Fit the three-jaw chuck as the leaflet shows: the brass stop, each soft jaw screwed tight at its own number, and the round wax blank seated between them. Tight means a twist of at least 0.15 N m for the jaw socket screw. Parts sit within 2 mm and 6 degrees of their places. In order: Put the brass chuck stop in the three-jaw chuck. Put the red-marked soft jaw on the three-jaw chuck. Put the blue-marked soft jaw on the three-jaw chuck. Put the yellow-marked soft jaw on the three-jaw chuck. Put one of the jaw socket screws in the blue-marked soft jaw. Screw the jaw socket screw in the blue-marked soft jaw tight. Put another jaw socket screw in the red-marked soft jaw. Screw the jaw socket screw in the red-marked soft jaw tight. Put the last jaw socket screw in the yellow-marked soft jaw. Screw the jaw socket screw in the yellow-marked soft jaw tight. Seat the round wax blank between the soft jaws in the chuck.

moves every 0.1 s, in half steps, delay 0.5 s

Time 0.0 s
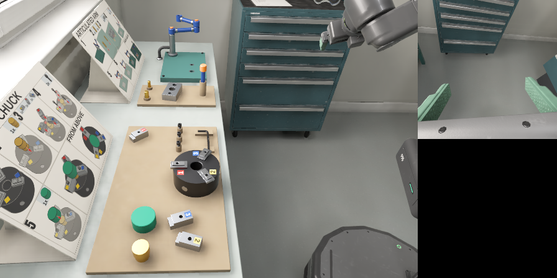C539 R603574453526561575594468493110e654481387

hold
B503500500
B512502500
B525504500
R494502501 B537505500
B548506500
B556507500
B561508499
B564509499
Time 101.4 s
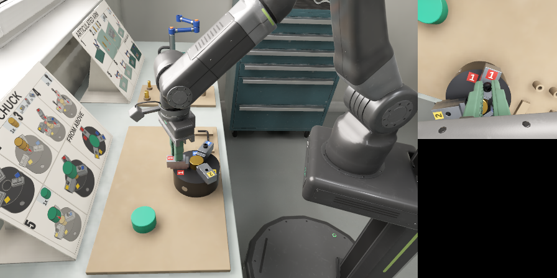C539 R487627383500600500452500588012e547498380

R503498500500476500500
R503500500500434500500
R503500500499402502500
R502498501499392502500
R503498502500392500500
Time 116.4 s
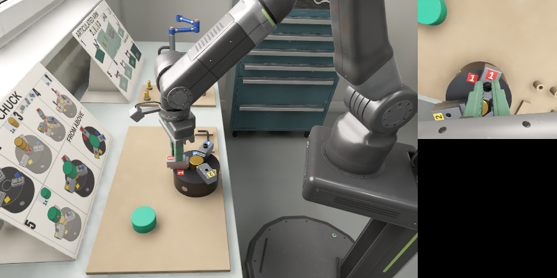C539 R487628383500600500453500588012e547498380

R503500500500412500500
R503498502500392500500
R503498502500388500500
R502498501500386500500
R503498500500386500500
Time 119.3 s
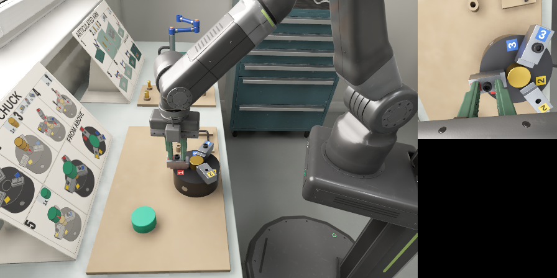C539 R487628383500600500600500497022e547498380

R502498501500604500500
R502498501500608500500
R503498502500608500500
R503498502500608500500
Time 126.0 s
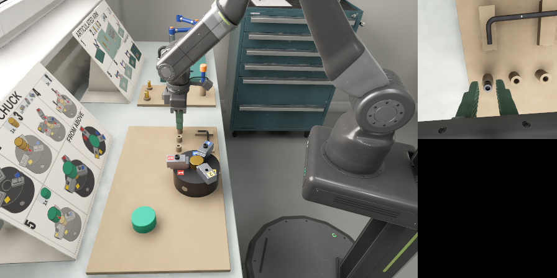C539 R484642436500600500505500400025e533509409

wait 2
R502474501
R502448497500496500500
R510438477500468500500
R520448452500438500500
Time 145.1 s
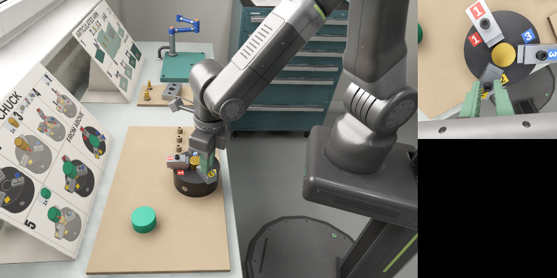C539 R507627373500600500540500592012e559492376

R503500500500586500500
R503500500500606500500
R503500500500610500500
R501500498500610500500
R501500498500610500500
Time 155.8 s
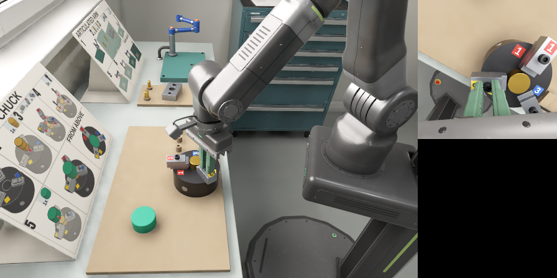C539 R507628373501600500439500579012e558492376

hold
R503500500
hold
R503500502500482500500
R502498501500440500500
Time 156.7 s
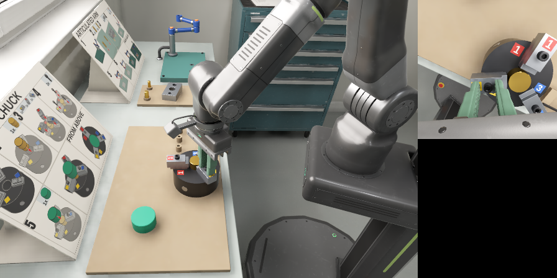C539 R507628373500600500440500580022e558492376

R502498501500386500500
R502498501500386500500
R502498501500386500500
R502500501500386500500
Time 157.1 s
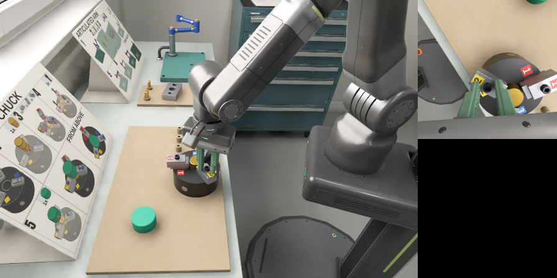C539 R507628373500600500403500523022e558492376

R502500501500386500500
R502498501500388500500
R502498501500388500500
R502498501500386500500
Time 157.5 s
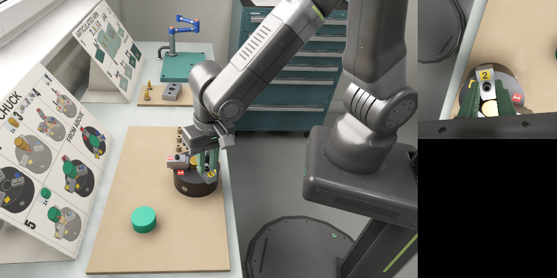C539 R507628373500600500418500443022e558492376

R502500501500386500500
R502500501500386500500
R502498501500388500500
R502498501500388500500
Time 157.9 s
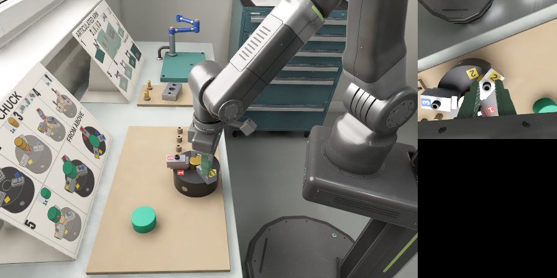C539 R507628373500600500487500401022e558492376

R503498500500386500500
R503500500500386500500
R502500501500404500500
R502498501499446502500
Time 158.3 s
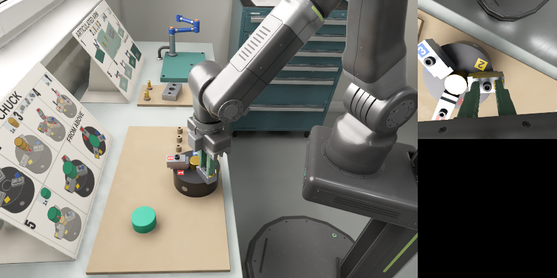C539 R507628373500600500565500424022e558492376

R502498501
hold
R502500501500502500478
hold
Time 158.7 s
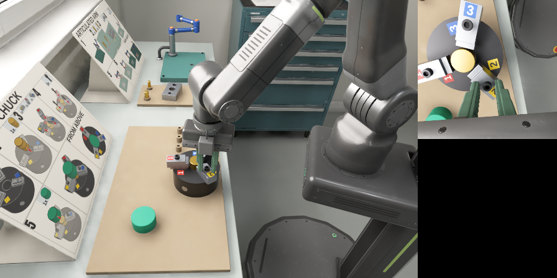C539 R507628373500600500600500496022e558492376

hold
hold
hold
hold
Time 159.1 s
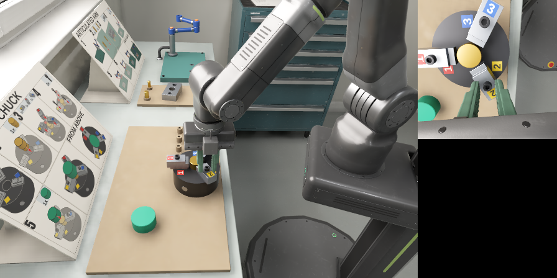C539 R507628373500600500599500511022e558492376

R502498501500516500500
R502498501500558500500
R502498501500592500500
R502498501500606500500
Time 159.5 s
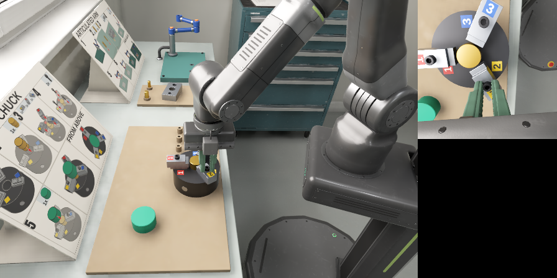C539 R507628373500600500599500511012e558492376

R502498501500608500500
R502498501500610500500
R502498501500610500500
R503498500500608500500
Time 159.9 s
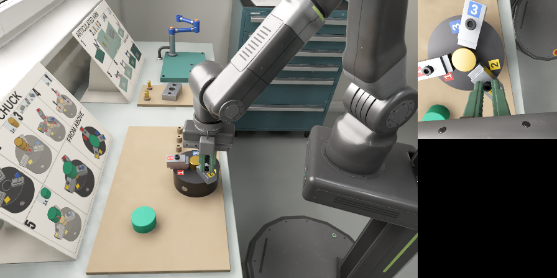C539 R507628373500600500598500483012e558492376

R503498500500608500500
R503498500500610500500
R503498500500610500500
R503498500500608500500
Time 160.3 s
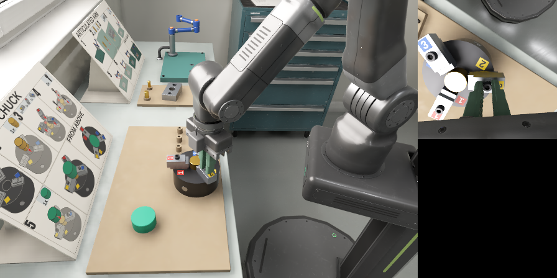C539 R507628373500600500556500417012e558492376

R503498500500608500500
R503498500499610502500
R503498500499610502500
R501498498500608500500
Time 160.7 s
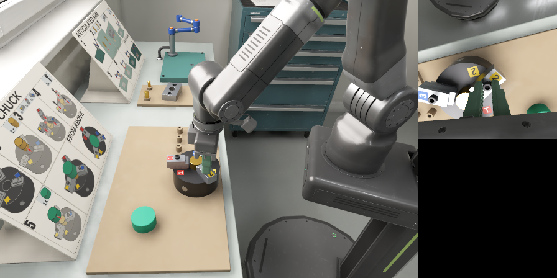C539 R507628373500600500479500402012e558492376

R501498498498608499500
R501498498499608502500
R501500498499610502500
R501500498499610502500
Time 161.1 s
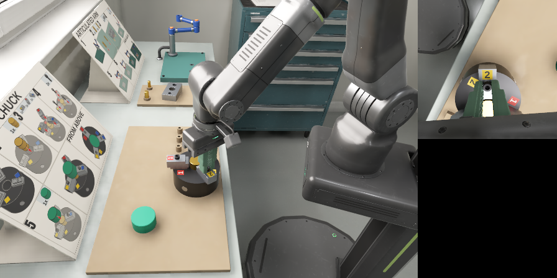C539 R507628373500600500415500448012e558492376

R501500498500592500500
R501498498500550500500
R501498498500516500500
hold
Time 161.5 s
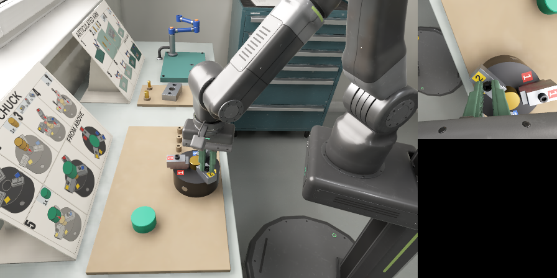C539 R507628373500600500403500524012e558492376

hold
R501498498499500502510
R503498500499500502509
hold
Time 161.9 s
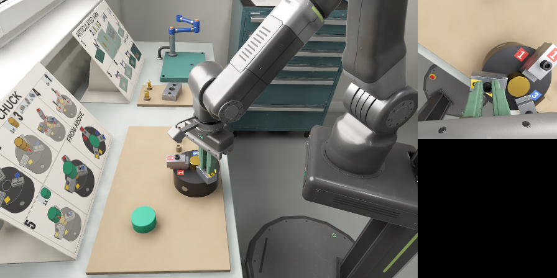C539 R507628373500600500428500570012e558492376

hold
R502500501
hold
hold
hold
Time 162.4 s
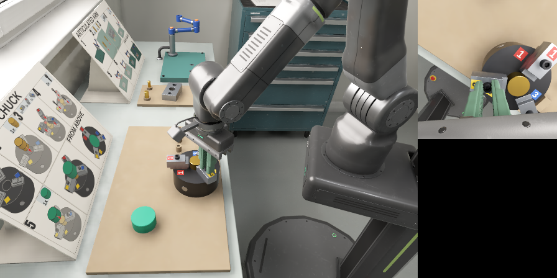C539 R507628373500600500429500571013e558492376

hold
hold
R500474500496502505500
R501450506490508513500
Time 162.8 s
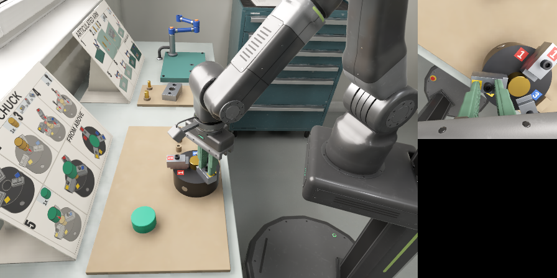C539 R507628373500600500429500570021e558492376

R508450529478538515500
R512470553463568511503
R515494568455588508500
R515510575455598505504
R515520578459602503500
R515520581462604503500
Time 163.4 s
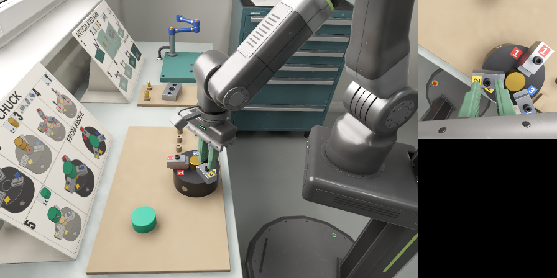C539 R507622374494600495433500574021e563489378

R515520584466606504500
R516522586469606504500
R516522586473604502503
R516524589474602500500
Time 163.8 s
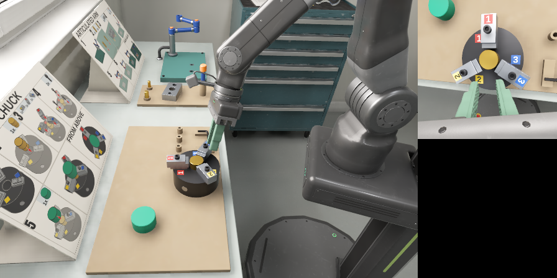C539 R510621388477594473492526596025e569486391

R514532582477596497500
R509542573481582495500
R497548546488550493500
R488546519492522494500
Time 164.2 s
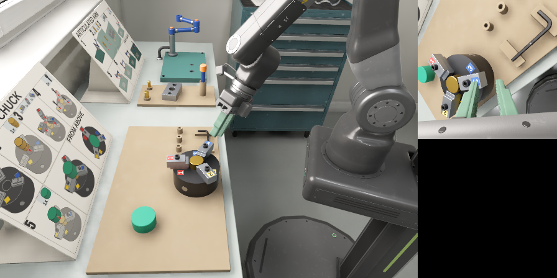C539 R513626407454586478558548566028e568486403

R489528501
hold
hold
hold
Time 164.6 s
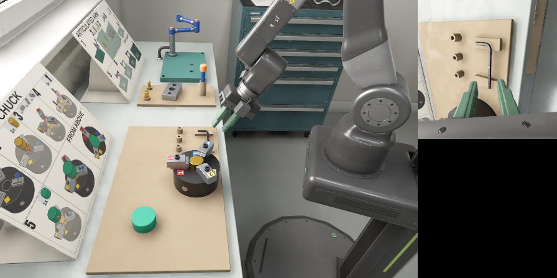C539 R515634423448585497585552509028e563490414

hold
hold
R500498497
hold
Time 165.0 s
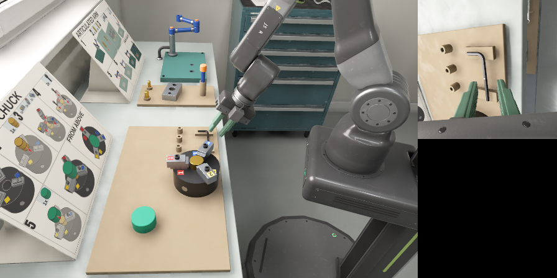C539 R513639424450586498586550503028e556495419

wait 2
R487518497501500498487
R474536495501500498486
R471542495
R480532499
R490518500
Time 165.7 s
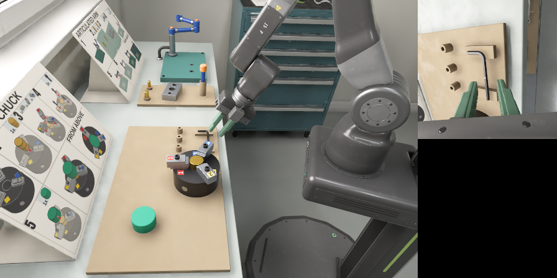C539 R513639424450586498586550504028e556494419

hold
hold
R501500498499500502486
hold
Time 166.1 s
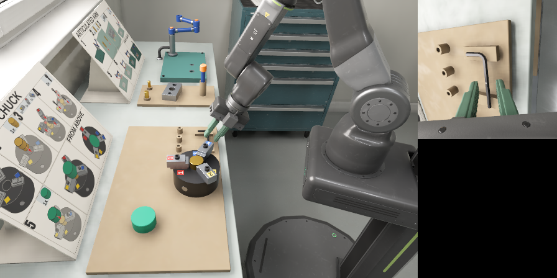C539 R508645423451587498587549504015e549500422

R501498498500500500500
hold
hold
R502500501
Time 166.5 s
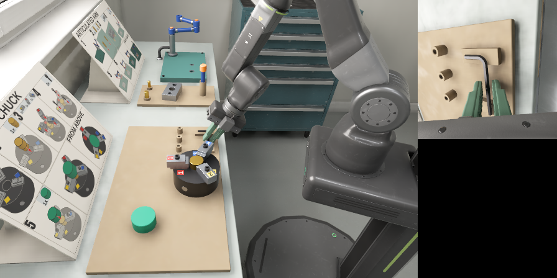C539 R507647424450587498587550504014e547502424

hold
hold
hold
R500478497506490505500
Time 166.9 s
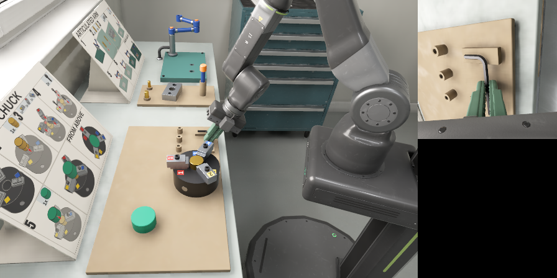C539 R507647423450587498587550504006e547502424

R495460493513474510500
R493458487523446516500
R489466479535420520500
R487470477541408522500
R487472474544408525500
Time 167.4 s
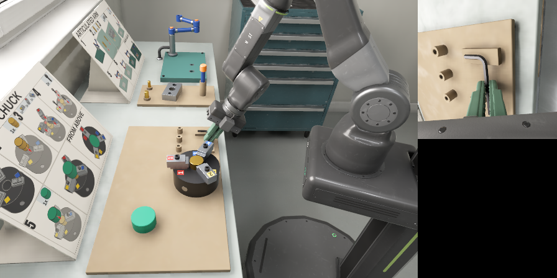C539 R507647424450587498587550504006e547502424

R489472476546408529500
R489472476546410532500
R489470476547412534500
R490472474547412537500
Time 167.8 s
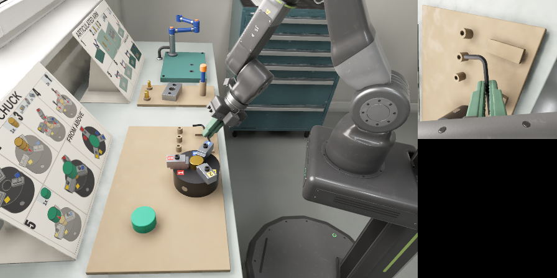C539 R505639421443582492572554543006e552498422

R491472475547412540500
R491470475548414543500
R491470475548416548500
R491472473549418551500
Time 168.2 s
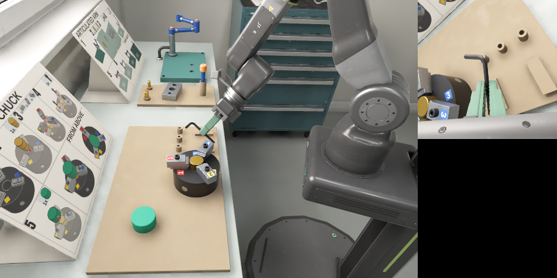C539 R502634416438575477514540591006e554497423

R491472475547418553500
R493472474548418556500
R494472475545420559500
R494472475544420563500
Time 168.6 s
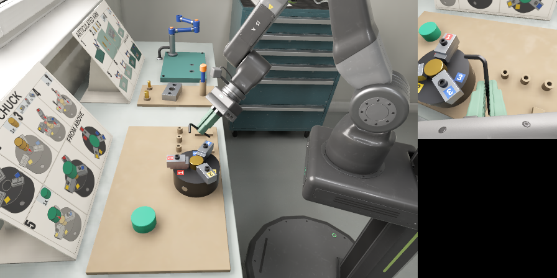C539 R500628411437567461448501586006e556496423

R493470477542422566500
R494472475541422568500
R494472475539424569500
R496478476534430567500
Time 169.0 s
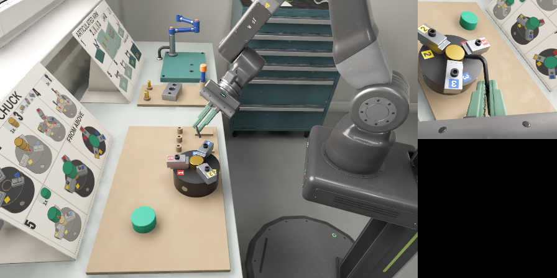C539 R498622405440559446420450534006e555496423

R498496483521448547500
R502516491510470523500
R501516496504488508500
R502506497500496503500
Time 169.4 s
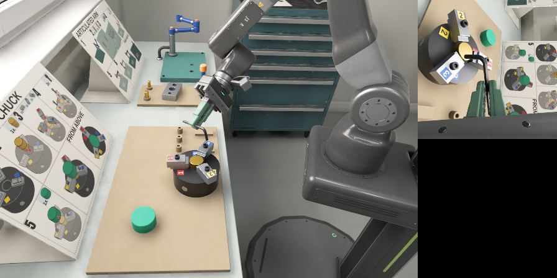C539 R496616400450552431452417472006e554497422

hold
hold
R502502501
R500504503
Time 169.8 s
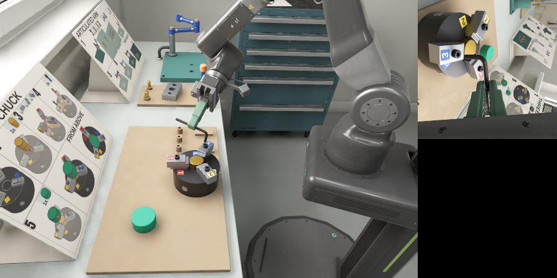C539 R495615397461549422499415448006e550499422

R500506503
R502504501
R504502498
hold
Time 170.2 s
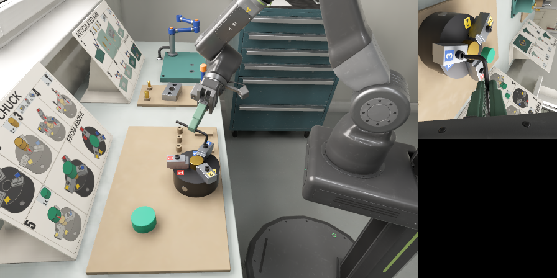C539 R496616397462548421501415447006e549500422

R502502497500496497500
R501504496498490493500
R497506495497484485500
R497508495495484478500
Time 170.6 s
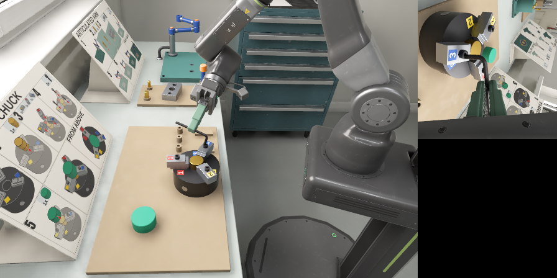C539 R495617397462548421501415448006e548501423

R497508500493500479500
R498508509494522485500
R503504512497534490500
R503502512499532494500
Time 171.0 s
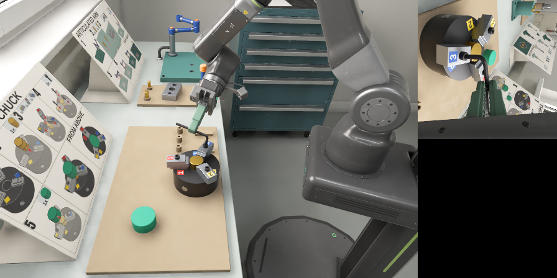C539 R496617397466548419500414448006e546502423

R502500504500512497500
R500500497500492500500
R498500496500488500500
R500500497
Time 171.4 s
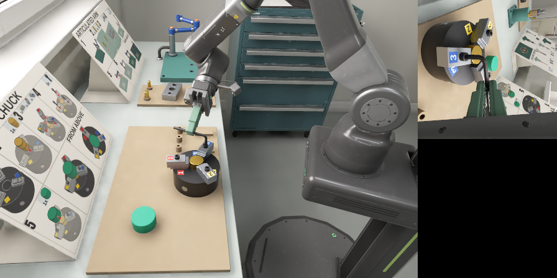C539 R495619397473549417487413453006e543504424

hold
hold
R502500501502504501500
R503500502502510501500
